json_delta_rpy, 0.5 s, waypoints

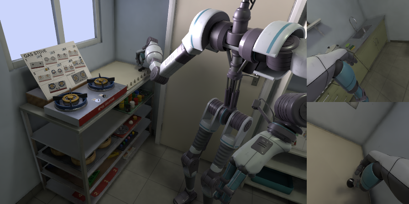R -71 -1003 84, 0 0 -100, 16 -99 0, 16, tips 22 40 153, 30 76 155, 5 76 154. L 520 422 292, 0 0 -100, -100 0 0, 119, tips 22 14 152, 30 -130 154, 6 -130 154. Base. Camera 956 575 755, -53 -68 -50, -81 58 7

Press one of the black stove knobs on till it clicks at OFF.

{"right": {"position": {"x": 2.1, "y": -1.1, "z": -40.9}, "rotation": {"roll": 0.0, "pitch": 0.0, "yaw": 0.5}, "grip": 0.12, "thumb": {"thumb_x": 0.0, "thumb_y": 1.0, "thumb_z": 0.0}, "index": {"index_x": 0.0, "index_y": -2.0, "index_z": 0.0}, "middle": {"middle_x": 0.0, "middle_y": -1.0, "middle_z": 0.0}}, "left": {"position": {"x": -0.1, "y": -0.2, "z": 0.0}}}
